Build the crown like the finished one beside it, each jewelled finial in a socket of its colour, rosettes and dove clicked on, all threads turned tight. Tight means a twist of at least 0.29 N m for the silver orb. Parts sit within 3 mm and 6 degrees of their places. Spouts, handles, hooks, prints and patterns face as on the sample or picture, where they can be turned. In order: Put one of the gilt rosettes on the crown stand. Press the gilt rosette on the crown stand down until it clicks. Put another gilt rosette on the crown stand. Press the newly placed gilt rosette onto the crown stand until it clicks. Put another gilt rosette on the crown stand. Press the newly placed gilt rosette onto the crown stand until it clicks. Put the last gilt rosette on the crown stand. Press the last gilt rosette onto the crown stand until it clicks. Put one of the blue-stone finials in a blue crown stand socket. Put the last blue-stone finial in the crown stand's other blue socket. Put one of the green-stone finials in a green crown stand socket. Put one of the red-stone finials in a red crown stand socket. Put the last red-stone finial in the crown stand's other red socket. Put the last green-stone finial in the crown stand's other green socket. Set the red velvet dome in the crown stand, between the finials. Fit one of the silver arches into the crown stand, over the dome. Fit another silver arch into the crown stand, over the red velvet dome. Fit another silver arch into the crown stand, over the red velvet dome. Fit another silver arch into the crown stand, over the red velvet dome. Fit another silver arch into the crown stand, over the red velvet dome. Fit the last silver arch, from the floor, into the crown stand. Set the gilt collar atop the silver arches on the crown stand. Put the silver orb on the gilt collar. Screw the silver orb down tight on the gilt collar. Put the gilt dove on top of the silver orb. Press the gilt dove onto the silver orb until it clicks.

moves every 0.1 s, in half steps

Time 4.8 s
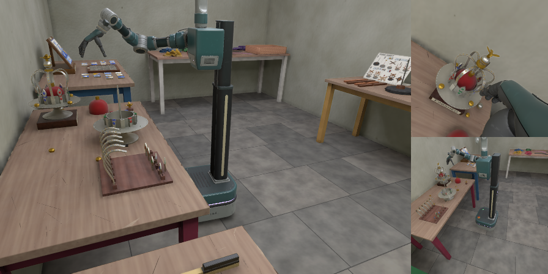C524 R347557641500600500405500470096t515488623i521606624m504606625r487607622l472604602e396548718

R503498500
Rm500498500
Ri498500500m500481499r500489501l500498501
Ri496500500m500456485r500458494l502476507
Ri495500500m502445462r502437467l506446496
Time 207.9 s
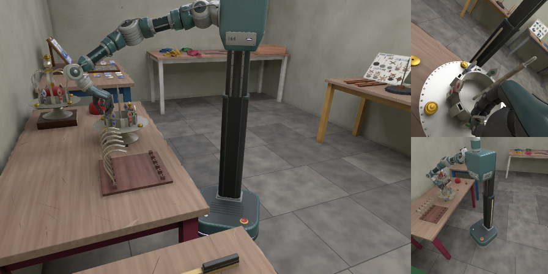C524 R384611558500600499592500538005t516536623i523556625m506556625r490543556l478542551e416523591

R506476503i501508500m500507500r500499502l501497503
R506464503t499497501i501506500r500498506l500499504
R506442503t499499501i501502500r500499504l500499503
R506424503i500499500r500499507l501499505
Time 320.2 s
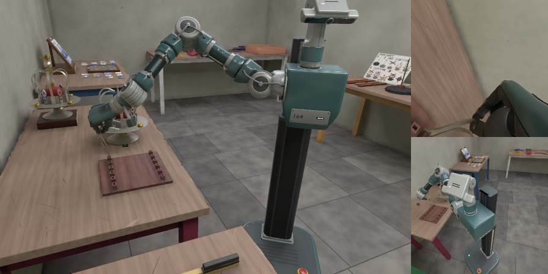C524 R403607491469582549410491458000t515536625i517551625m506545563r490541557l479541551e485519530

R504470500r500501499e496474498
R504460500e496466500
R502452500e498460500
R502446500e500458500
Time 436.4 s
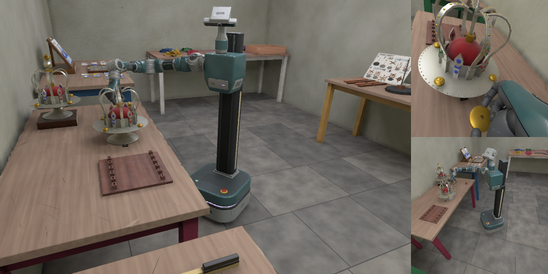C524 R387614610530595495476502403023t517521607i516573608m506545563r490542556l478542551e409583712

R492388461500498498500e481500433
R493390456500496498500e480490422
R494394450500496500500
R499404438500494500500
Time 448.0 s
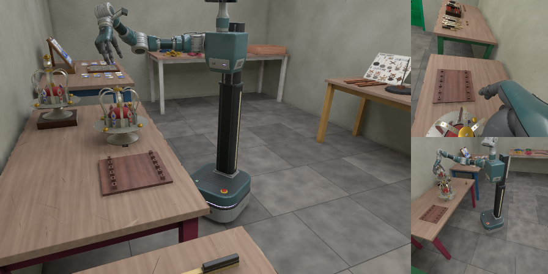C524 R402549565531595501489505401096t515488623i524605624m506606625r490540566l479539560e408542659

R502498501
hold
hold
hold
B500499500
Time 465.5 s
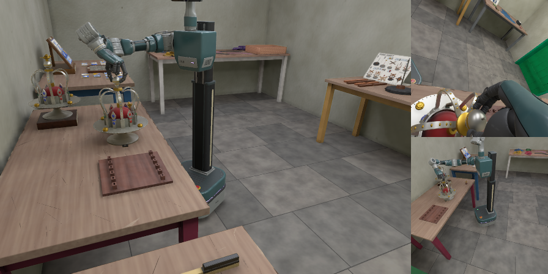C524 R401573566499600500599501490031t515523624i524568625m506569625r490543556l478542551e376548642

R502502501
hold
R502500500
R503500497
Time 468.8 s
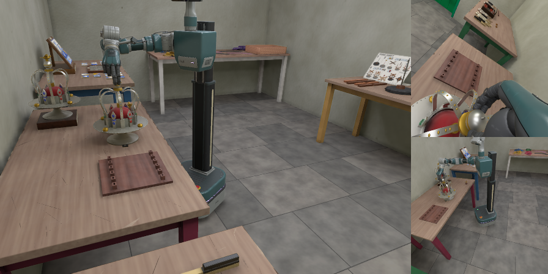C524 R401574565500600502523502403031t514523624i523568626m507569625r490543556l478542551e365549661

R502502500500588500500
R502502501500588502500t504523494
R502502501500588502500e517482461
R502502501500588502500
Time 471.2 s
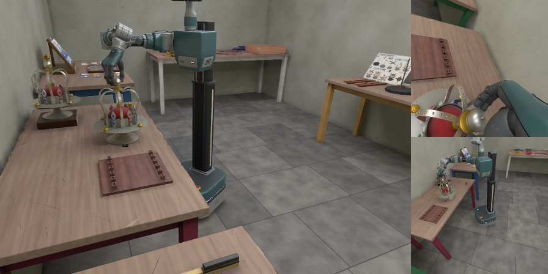C524 R401575565503599510468511406044t515517624i524576626m507576625r490541560l478540554e368538655

R506498499510400498500t500501500r500499507l501499506
R506498499510400499500r500499505
R504500499511400501500l500499504
R506500499509398504500
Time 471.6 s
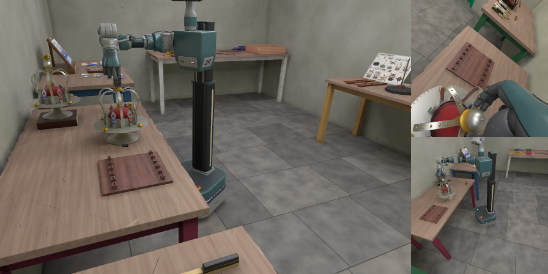C524 R401575565492598517540519411043t515518624i524576626m507576625r490540565l478539559e368541655

R508500500508398506500r500500501
R507500502508398506500
R507500504506398509500e531490451
R507500504505400511500
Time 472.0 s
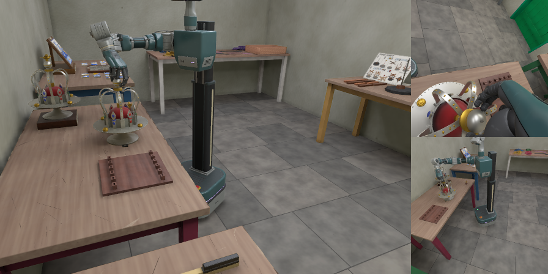C524 R402575565476597510590526464043t515518624i524576626m507576625r490540566l478539560e374542645

R506498507503400512500
R504500507501398512500
R502498508499398511500
R502500508497402511500
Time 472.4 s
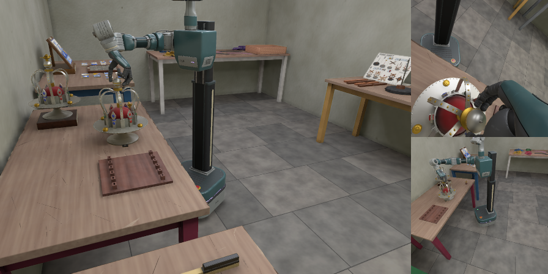C524 R402575566469594487587534535043t515518624i524576626m507576625r490540566l478539560e380540637

R501500506496422509500
R501500504497444505500
R503500503499470502500
R504500501500490502500
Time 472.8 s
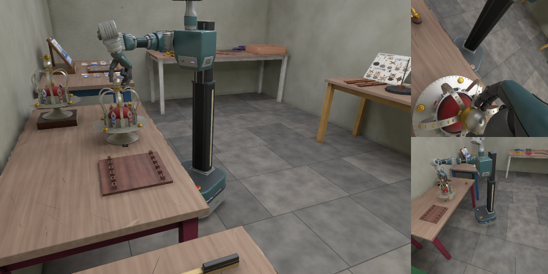C524 R402575566472593475569537562043t515518624i524576626m507576625r490540566l478539560e381540636

Re500450506
hold
hold
hold
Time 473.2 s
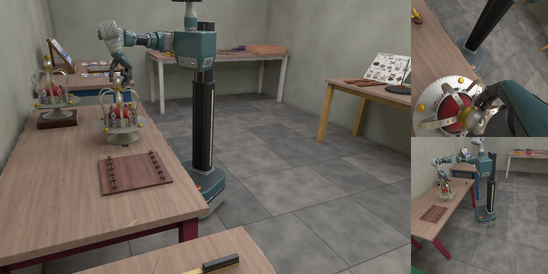C524 R402575566472593475568538563043t515518624i524576626m507576625r490540566l478539560e381533637

hold
R502498501
hold
hold
R502498501
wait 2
R502500501t500505500i500494500m499495500
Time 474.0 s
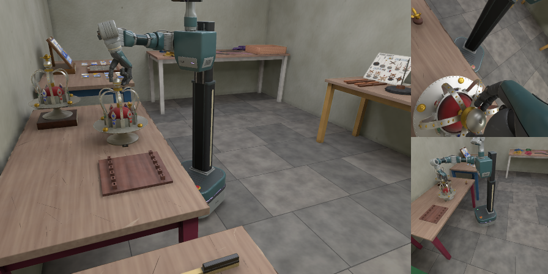C524 R402575566472593475569537562043t515518624i524576626m507576625r490540566l478539560e381533637

R502500501500502500500
R502500501500504500500t500505500i500494500m500495500
R504498501500510500500t500504500i500494500m500495500
R504498499500526500500t500501500i500499500m500495500
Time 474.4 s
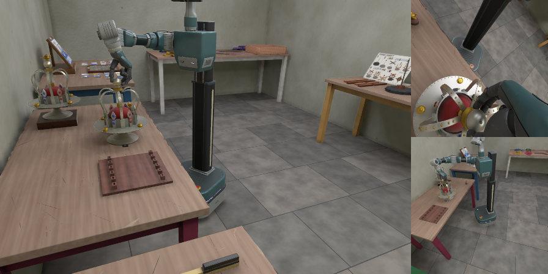C524 R402575566471593476571537560033t515522625i524570626m506571626r490540566l478539560e380533637

R503500497500546500500t500504499i500497499m500498499
R505500495498574500500t501512497i499494498m500495498r500500498l501501498
R504500493498596500500t502519495i499490497m500492496r500500497e488500511
R504498493500604500500t502520495i498489498m500490497l501501497
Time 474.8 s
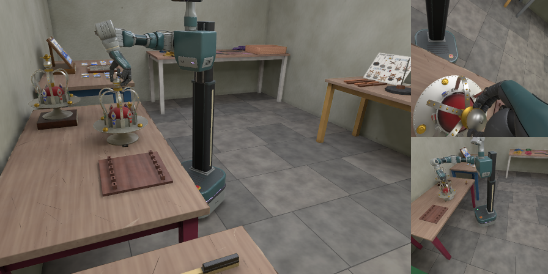C524 R402575566463593497592538507030t515524624i524569625m506570625r490540564l479540558e379534639

R502498493500606500500i498489497r500500497
R500498494500606500500t503519495m499490497r500500497l500500498e484490525
R499498494500606500500r500500497l500500498
R499498496500606500500r500500497l500500498
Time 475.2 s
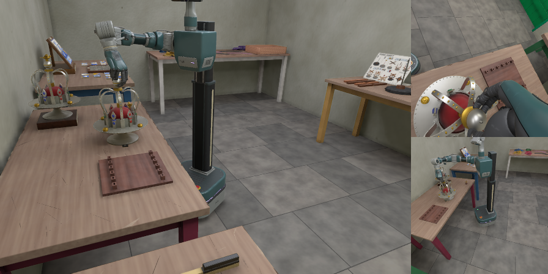C524 R402575565470593522576538447030t515524624i524569625m506570625r490540561l479540555e376532643

R497498497499606502500e488484519
R495498497499606502500r500501497l500501498
R496498499500606500500
R496498499500606500500e497476513
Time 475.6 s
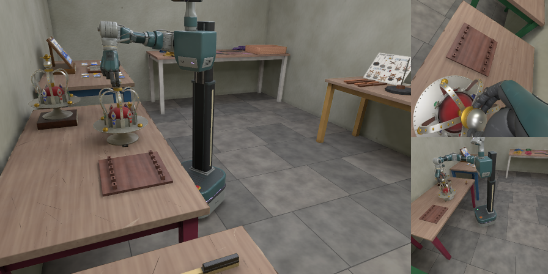C524 R401575565498593538505538408030t515524624i524569625m506569625r490541558l478541553e373529647

R496498501500606500500r500501498l500501498
R497498503500606500500
R495498505500606500500
R498498507500606502500r499502499e510482491
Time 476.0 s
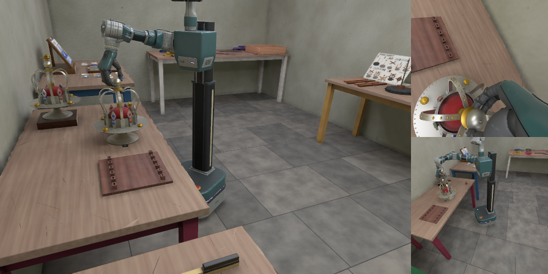C524 R401575565525593528438538432030t516524624i524569625m506569625r490542556l478542551e374524648

R498498507500606502500
R500496508500606500500e515484484
R500498508500606500500e516484483
R502498508500606500500
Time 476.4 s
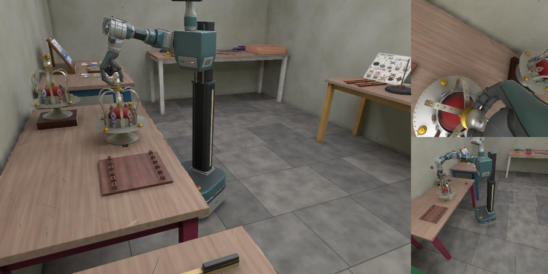C524 R400575565537593505408537488030t516524624i524569625m506569625r490543556l478542551e376520646

R504496509500606500500
R504498509502606500500
R506498507502602500500e519494479
R506496507500584502500e521476484
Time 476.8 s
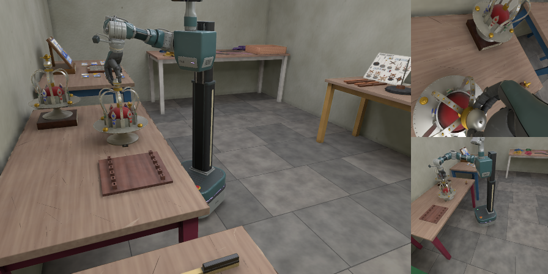C524 R400575566528593475431537562030t515524624i524569625m506569625r490543556l478542551e380520642

R505496505500560502500e518472491
R505496503500532500500
hold
hold
R502498501500500500500
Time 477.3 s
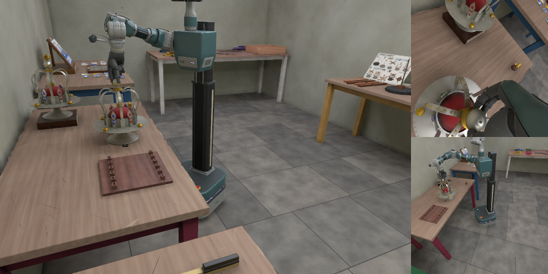C524 R401575566522593470445537575030t515524624i524569625m506569625r490543556l478542551e382516641

hold
Rt501510498i499494499m500495499
R502496501500498500500t500501500i500500501m500499500
R502496501500496500500t500499500i500501500m500501500
R502498501500494500500t500499500i500501500m500502500
R502500500500484500500t500498499i500502499m500502499
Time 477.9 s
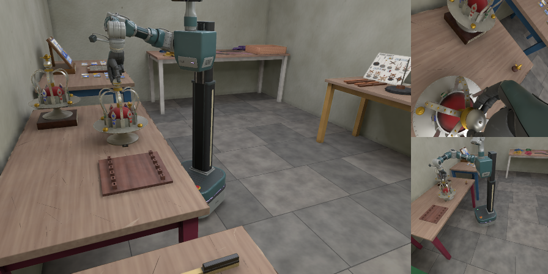C524 R400575566523593470444537574033t515522624i524571626m506571626r490543556l478542551e382516641

R500500498500464500500t500498500i500503500m500503500e499496502
R500500498500440500500t500496500i500504500m500504500r500498504l501498502
R501498496500414500500r500499503l500499503
R500500494500398500500m501502500r500498507l501498506
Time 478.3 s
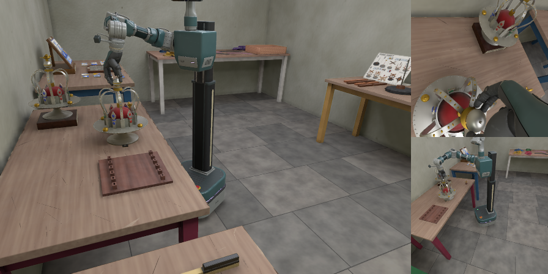C524 R400575566534593483418538542041t515519624i524575626m506575625r490542558l478540553e380516643

R500500494498394500500r500500504l500499504e485504516
R504500493498394500500r500500504
R506498492500394500500r500500502l500500502
R507500494500394500500r500500502l501499502e485514514
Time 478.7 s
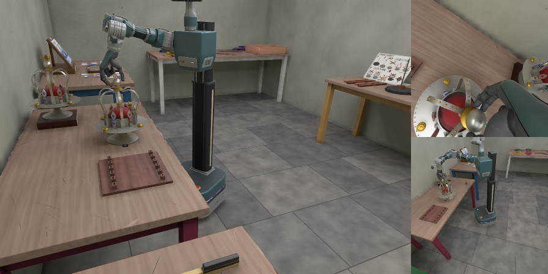C524 R400575565536593512412538470042t515518624i524575626m507576625r490541563l478539557e377518646

R507500496500394500500l501500502e487512514
R509498496498394500500r500500501
R510498498498394500500r500499501
R508500500500394500500
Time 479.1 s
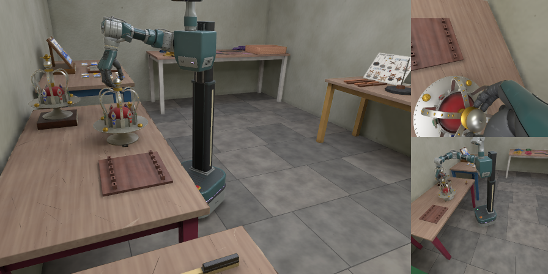C524 R401575565520593532452538421042t515518624i524575626m507576625r490541565l479539559e374522649

R510500499500394500500r500499501e498524492
R511500501498392500500e500520492
R511498503498392500500e503522487
R510500506500394500500e506522484
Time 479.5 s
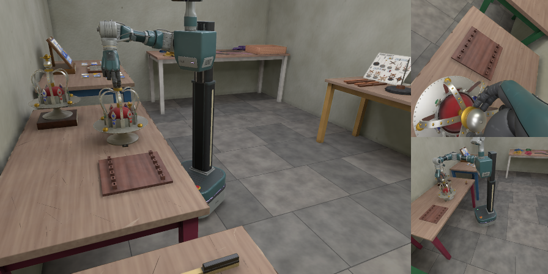C524 R401575565487593535533538413043t515518624i524575626m507576625r490540566l479539559e374526647

R510500506500394500500
R508500506500394500500
R506498507500394500500
R504500509500394500500e516510475
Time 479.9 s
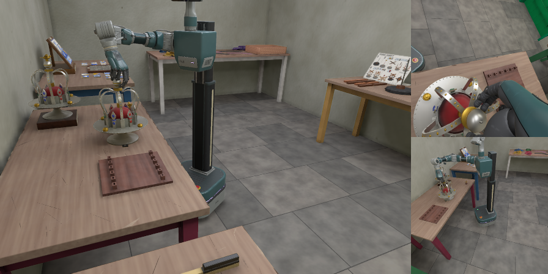C524 R402575565468593519581537455043t515518624i524575626m507576625r490540566l479539559e376531642

R502500510500392500500e517504477
R502498508498392500500e517504477
R502498508500394500500e516506482
R498500507500394502500e515504484
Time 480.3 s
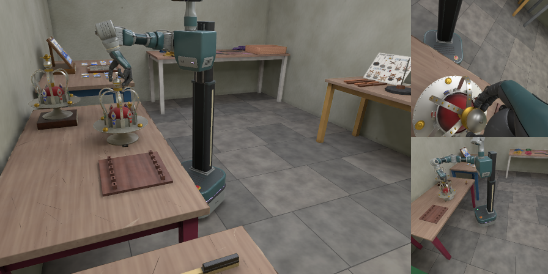C524 R402575566466593486586537536043t515518624i524575626m507576625r490540566l479539559e379532638

R498500507500394502500
R497498505500394500500e511478493
R497498503500394500500e508464500
R497498503500406500500e506466500
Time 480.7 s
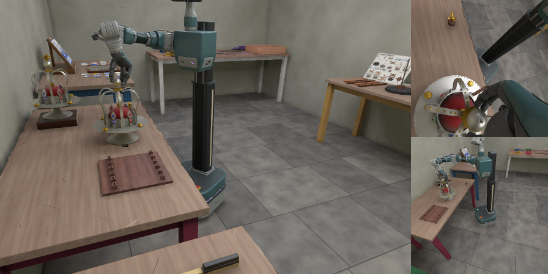C524 R401575566486593465534538586043t515518624i524575626m507576625r490540566l479539559e381528637

R499500502502426500500
R498500500500454500500
R500500500500480500500
R502498501
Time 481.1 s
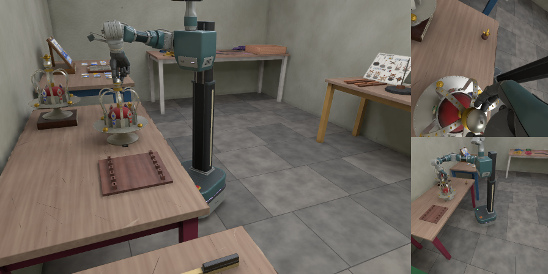C524 R401575566500593463500537593043t515518624i524575626m507576625r490540566l479539559e381526638

hold
hold
Rt500505500i500494500m500495500
R504500501500504500500
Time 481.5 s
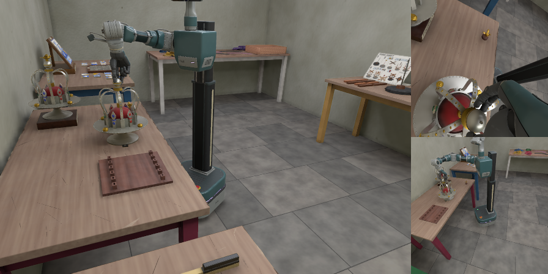C524 R401575566500593463500537593038t515520624i524572626m507573625r490540566l479539559e381526638

R504500501500506500500i500494500m500495500
R504500501500510500500t500504500i500494500m500495500
R504500501500526500500t500499500i500498500m500499500
R506498499500548500500t501507499i499496499m500496499r500500499e505498495
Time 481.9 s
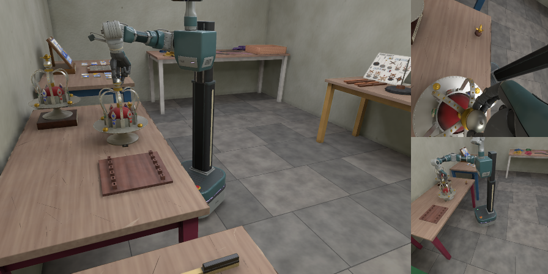C524 R401575567495593463514537592033t515521624i524569626m507571626r490540566l479539559e381526638

R508498498500576500500t502515497i499493498m499493497r500500497l500500497
R512498497499596502500t502517496i499492498m499492497l501500497e500500500
R511498495500606500500t501513497r500500497e497498505
R509498496500608500500r500500497l501501498e494500508
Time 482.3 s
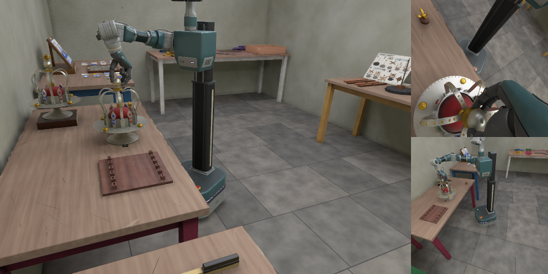C524 R401575566474593474565537567030t516524624i525569626m506570625r490540563l479539557e381526638

R509498494500608500500t500512497l500500498e490500511
R506498492498608500500t500514497i498491498m500492497r500500497l500500498e487496516
R504498491498608500500t500515496i498491497m500491497r500501497l500500498e486492520
R502498491500610500500t501517496i498490497m500490497l500501498e488490517
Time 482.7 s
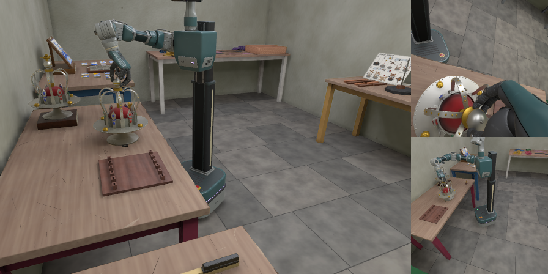C524 R402575566463593505592538489030t516524624i524569625m506570625r490541559l479540554e379524641

R500498492500610500500r500501498l500501498e487486522
R498498492498608500500r500501498l500501498e487480524
R496498493498608500500t500517495e491476521
R495498495499608502500e495472520
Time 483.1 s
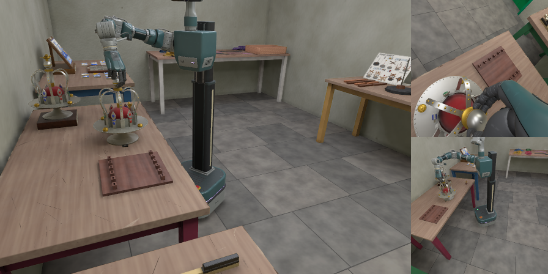C524 R402575565475593528562538432030t516524624i524568625m506570625r490542557l478541552e376520646

R495498495500608502500r500501499l500501499
R493496498500610500500
R492496500498610500500e507464511
R492498502500608502500e514458507
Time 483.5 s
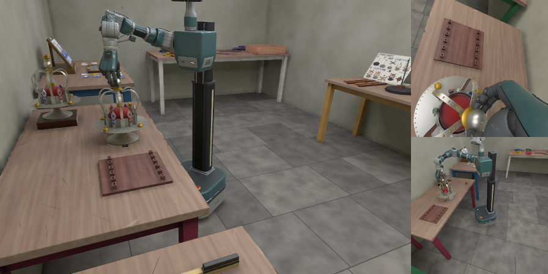C524 R401575565507593537483538409030t516524624i524568625m506570625r490542556l478542551e377513649

R495496503500608502500e518462498
R495496505500610502500
R496498507500610500500e524470490
R496496509502608500500
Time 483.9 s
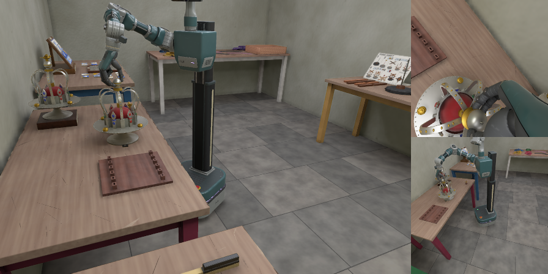C524 R401575565532593520422538450030t516524624i524568625m506570625r490542556l478542551e381506648

R499496511502608501500
R501498510502610501500e528482479
R501496512500610500500e529482476
R505496511500608500500e527490477
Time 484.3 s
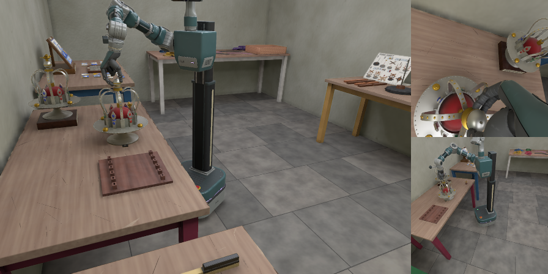C524 R400575565536593490410538523030t516524624i524568625m506570625r490542556l478542551e386501645

R507496511502608500500e527496475
R506496509502604500500e523500476
R508496508502586500500e517502479
R508496506500562500500
